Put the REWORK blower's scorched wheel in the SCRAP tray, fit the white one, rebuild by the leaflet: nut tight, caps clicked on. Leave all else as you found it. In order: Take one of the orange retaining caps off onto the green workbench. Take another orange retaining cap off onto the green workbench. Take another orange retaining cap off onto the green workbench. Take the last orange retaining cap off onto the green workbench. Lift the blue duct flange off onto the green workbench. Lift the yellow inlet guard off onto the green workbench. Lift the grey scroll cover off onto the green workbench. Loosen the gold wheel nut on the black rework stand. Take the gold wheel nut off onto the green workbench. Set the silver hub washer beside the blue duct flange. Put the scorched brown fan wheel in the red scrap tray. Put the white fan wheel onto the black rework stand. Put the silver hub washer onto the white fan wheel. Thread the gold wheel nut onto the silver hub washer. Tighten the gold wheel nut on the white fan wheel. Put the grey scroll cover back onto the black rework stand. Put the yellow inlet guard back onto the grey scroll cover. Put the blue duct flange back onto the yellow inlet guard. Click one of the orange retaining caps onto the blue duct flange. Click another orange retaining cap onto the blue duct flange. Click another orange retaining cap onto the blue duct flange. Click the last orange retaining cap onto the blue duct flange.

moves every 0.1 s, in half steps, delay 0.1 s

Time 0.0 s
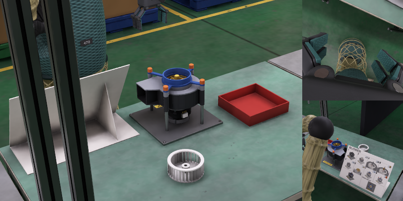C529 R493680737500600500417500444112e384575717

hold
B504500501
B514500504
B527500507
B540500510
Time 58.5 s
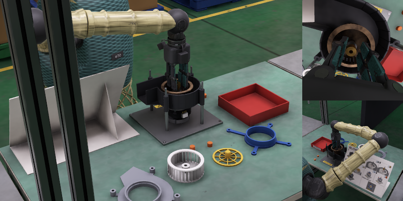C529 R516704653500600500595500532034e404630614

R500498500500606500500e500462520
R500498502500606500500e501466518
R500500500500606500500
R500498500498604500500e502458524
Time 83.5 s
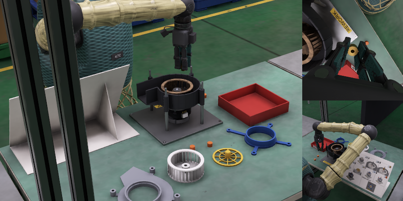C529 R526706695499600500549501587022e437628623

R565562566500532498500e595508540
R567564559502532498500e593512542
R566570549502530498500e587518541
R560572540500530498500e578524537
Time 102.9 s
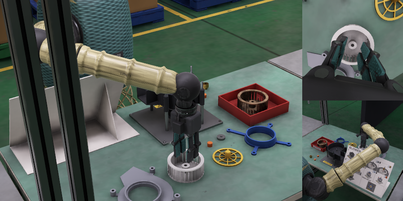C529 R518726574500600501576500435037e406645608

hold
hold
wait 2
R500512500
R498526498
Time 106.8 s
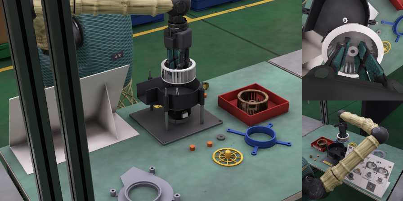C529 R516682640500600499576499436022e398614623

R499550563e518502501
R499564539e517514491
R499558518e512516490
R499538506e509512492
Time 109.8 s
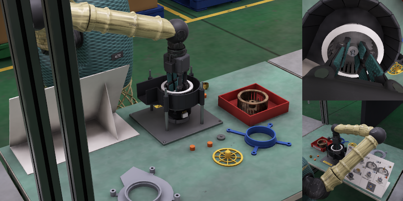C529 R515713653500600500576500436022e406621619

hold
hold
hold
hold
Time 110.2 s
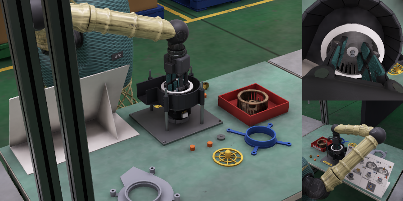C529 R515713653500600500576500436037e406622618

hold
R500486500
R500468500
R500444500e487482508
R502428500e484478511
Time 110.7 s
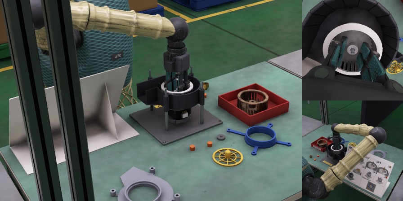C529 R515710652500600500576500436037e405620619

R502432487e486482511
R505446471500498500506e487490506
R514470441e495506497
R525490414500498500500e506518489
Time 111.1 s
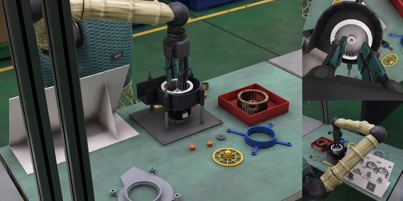C529 R516695648500600500577500436043e401617621

R540510405500496500500e526528485
R555520411e545528488
R570532426498498500500e563530491
R581540443498498500500e577530496
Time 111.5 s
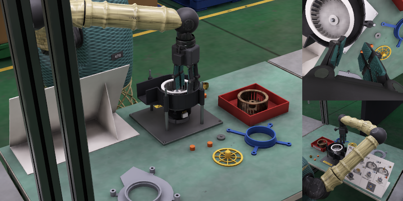C529 R526697628500600501578501438043e410623618

R584554459498496500500e583534499
R583566473e583538499
R575580487498498498500e577542498
R562588493498498498500e567546498
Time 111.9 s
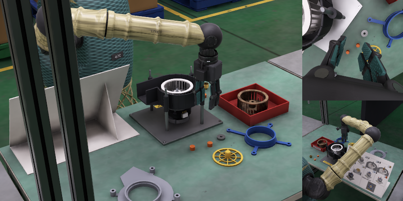C529 R543709620499600501579501439043e428632618

R542594499498496498500e548546495
R527588501e533542494
R514566501499498496500
R505542503500498498500
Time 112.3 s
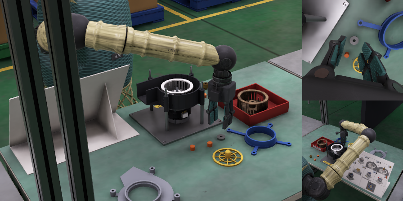C529 R552728619499600500581501441043e437641617

R500520502
hold
hold
hold
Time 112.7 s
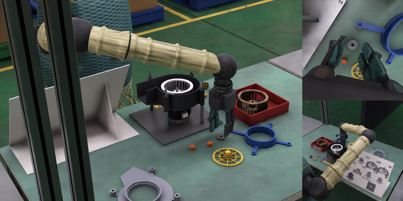C529 R552732619500600500581500442043e437642617

R500506502
R500516502
R500528502
R500532500
R498524500
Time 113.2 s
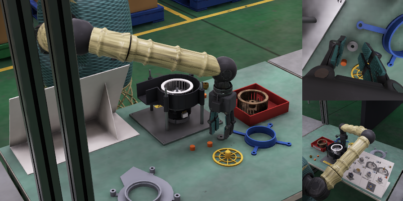C529 R552736620500600500581500442043e438644616

R498514500e499512496
R500506502
hold
hold
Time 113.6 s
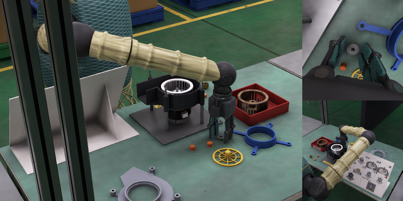C529 R552739620500600500581500441043e438645616

R500500500500498500476
hold
hold
hold
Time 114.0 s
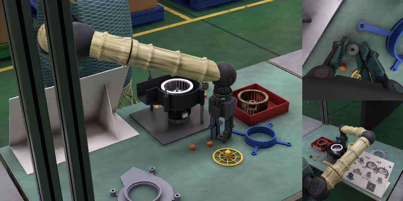C529 R552739620500600500582500442026e438645616

hold
hold
R500500500500502500490
hold
hold
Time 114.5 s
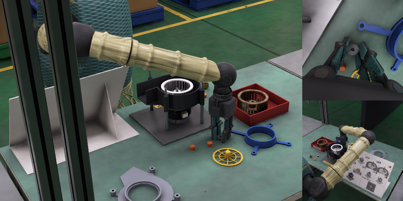C529 R552739620500600500581500441026e438645616

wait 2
R500486502500496500500
R498468502500492500500
R494440501500482500500e484478501
R488420500500472500500e474472501
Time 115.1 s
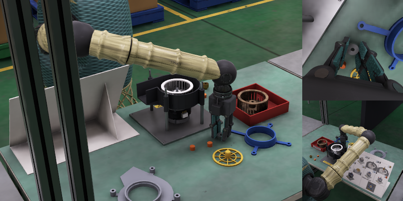C529 R552735620500600500584500445026e436642616

R476406500500466500500e460464501
R460404503500464500500e449462499
R445406508500464500500e436464495
R433414514500464502500e428468495
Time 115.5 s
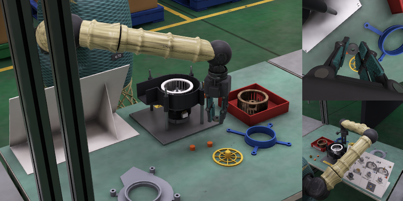C529 R545715620501600500595499468026e425634616

R427426523500464502500e426472497
R425432534500464502500e424474497
R426440550502464502500e427478499
R430448565502464502500e438478503
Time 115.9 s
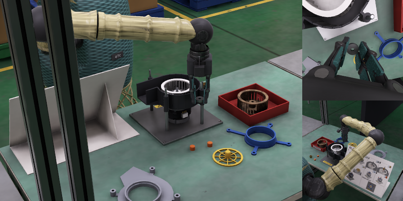C529 R529699626501600499600499495026e408629615

R443456579500462502500e454480506
R457462587500464502500e473482507
R471474588502464502500e489486506
R480488579502464502500e501492504
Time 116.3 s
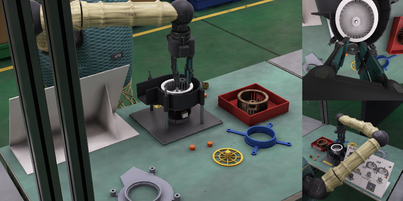C529 R518690643501600499597499523026e401624616

R489502551502468502500e506504499
R496510525502472502500
R501508508502484502500
R501504504500494500500
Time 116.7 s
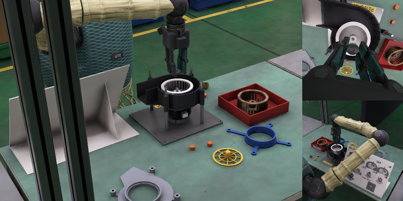C529 R515690652500600500590500544026e402625616

hold
hold
R500512500
R500528500
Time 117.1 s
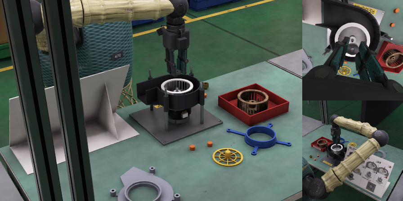C529 R515690653500600500589500545026e402625616

R500546500
R500556500e508524488
R500548500e506524489
R500536502e505518493
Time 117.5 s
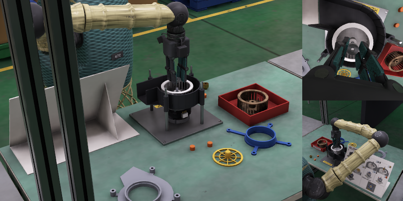C529 R515701653500600500589500545026e403630614

R500528502
R500524500
R500522500
R500518502
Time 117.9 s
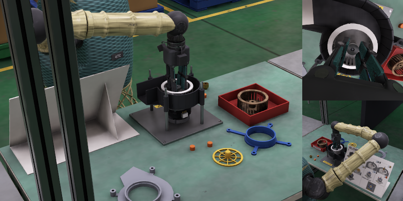C529 R515706653500600500589500545026e404631613

hold
hold
R500502500
hold
R500502500500500500517
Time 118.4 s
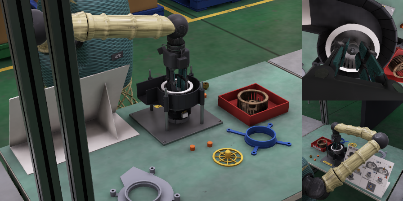C529 R515708653500600500589500545026e404632613

hold
hold
hold
hold
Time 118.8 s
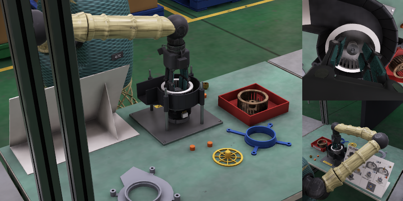C529 R515709653500600500589500545043e404632613

hold
R500486500
R500470502
R502442502e496480509
R505420507500500500491e496472513
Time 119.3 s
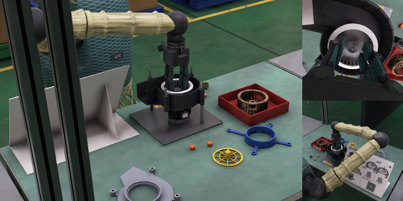C529 R515702653500600500589500545043e403630614

R512416522500498500500e511466518
R525428546e531462523
R539454570500498502500e554462527
R548480587e572468530
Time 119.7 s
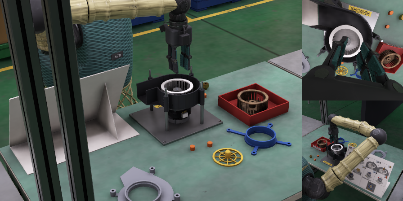C529 R520687662500600500589500546034e409622619

R549502595500498500500e581476530
R549516595500496500500e583484530
R549526593e585490530
R549532591e585494532
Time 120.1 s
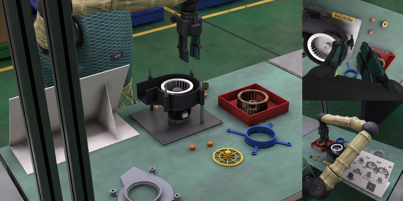C529 R531689682499600500588501548034e427617626

R548540589500498498500e583498532
R546548585e583506532
R543558580502498500500
R540568574502498500500
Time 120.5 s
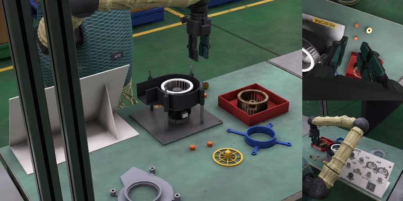C529 R541699701499600500587501549034e446618633

R534578563502496498500e574526525
R526588552e566536519
R517592536e555538513
R510588523500498500500e544538506
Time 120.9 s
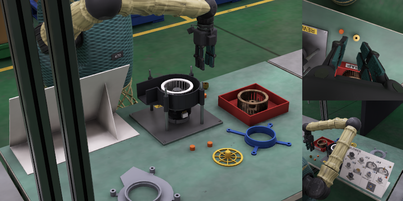C529 R547715712500600500586500551034e458622638

R506564511e526530499
R501540504500498498500
R498518500502498498500
hold
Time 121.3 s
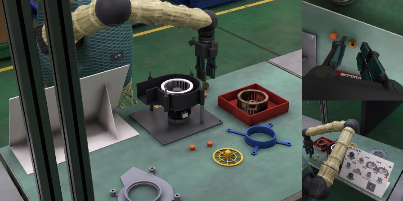C529 R548728714500600500585500552034e465629639

hold
hold
R500508500
R500520500
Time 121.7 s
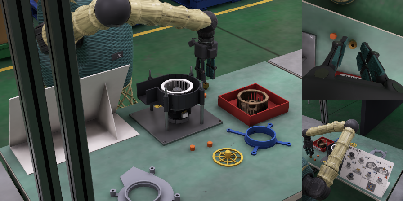C529 R548728714500600500585500552034e465629638

R502534502
R500540502
R500532502e512518498
R500520500e506514497
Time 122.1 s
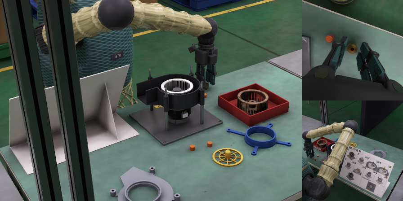C529 R548735714500600500585500552034e467631639

Re502506500
hold
R500500500500500500477
hold
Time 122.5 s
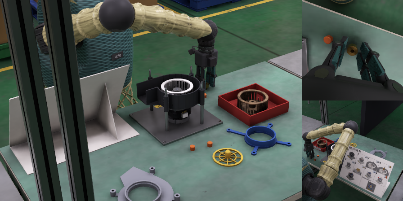C529 R548737714500600500585500552034e468633638

hold
hold
hold
hold
R500486500500498500500
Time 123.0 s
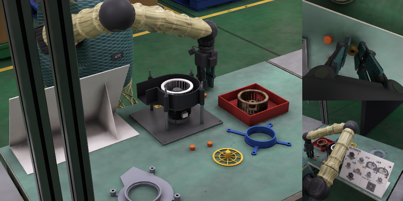C529 R548737714500600500585500552022e468633638

R498468498500494500500
R489440494500484500500e474478492
R477420488500474500500e458474483
R461414476500470500500e441474474
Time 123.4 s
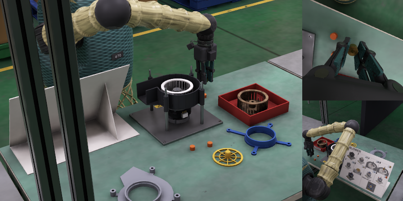C529 R547728713500600500581500559022e465630637

R447416465500468500500e423476465
R441424452500468500500e414482461
R435432445500468502500e409490457
R436440436500468502500e407498458
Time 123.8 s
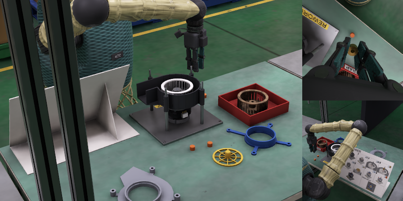C529 R533709703501600500562499579021e443625628

R440444427500468502500e405504458
R445448420498468502500e405510460
R450452415498468502500e410514465
R459456410500468502500e415520468
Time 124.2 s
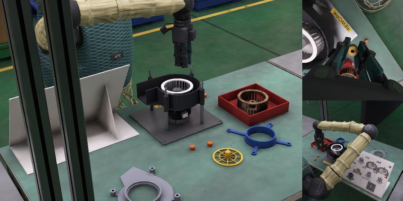C529 R522699688501600500544499590021e427626621

R468460402500468502500e422522471
R479466396498468502500e435526475
R488472397498468500500e445526479
R496486407498468500500e460528483
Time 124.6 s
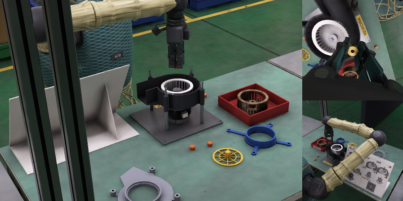C529 R515690664500600501518499598021e407632613

R500502421498470500500e475530484
R503514451498472500500
R502516477498476500500
R501510496498486500500
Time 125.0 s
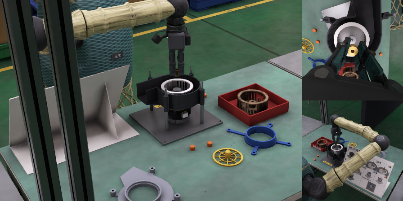C529 R515691653500600500497500600021e404637610

R502504502500494500500
hold
hold
R500506500
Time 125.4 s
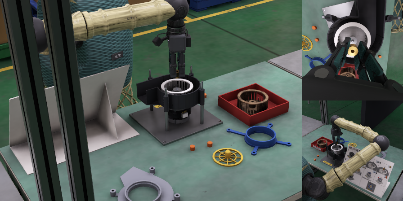C529 R516692653500600500494500600021e404638610

R500518500
R500532500
R498540500
R498534500e499520492
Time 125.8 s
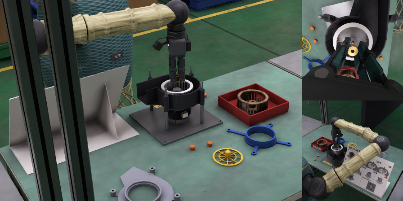C529 R515698652500600500494500600021e404640609

R500526500e503518493
R500518500
R500512502
R500506502
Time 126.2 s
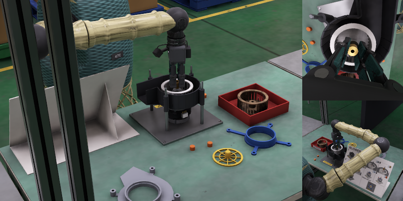C529 R515703652500600500494500600022e404643608

hold
hold
R500502500500544500500e499492504
R500502500500588500500
R500502500500606500500e496470511
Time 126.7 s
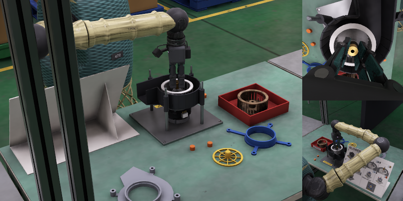C529 R515703652500600500516500599021e404640610

R500502500500606500500
R500502500500606500500e500470512
R500502500500606500500
R500502500500606500500e501468516
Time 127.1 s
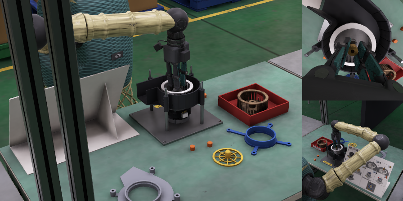C529 R515703653500600500582500557021e403633612

R500502500500606500500
R500502498500606500500e501466518
R500502498500606502500
R500502498500606502500e504464520
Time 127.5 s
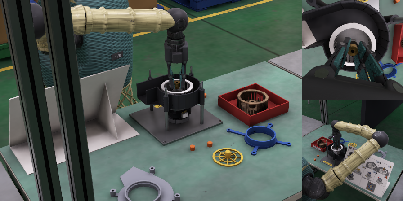C529 R515703653501600500598500481021e403625616

R500502498498606500500
R500502498498606502500e504460524
R500502498498606502500
R500502498498606502500e505456530
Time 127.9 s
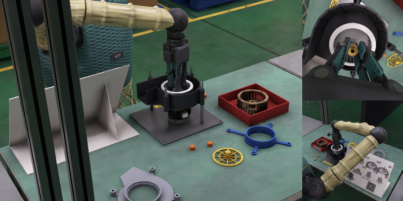C529 R515703653500600500555500416021e404616621

R500502498498606502500
R500502498498606500500e508454533
R500502498498606502500
R499502496500606502500e511450541
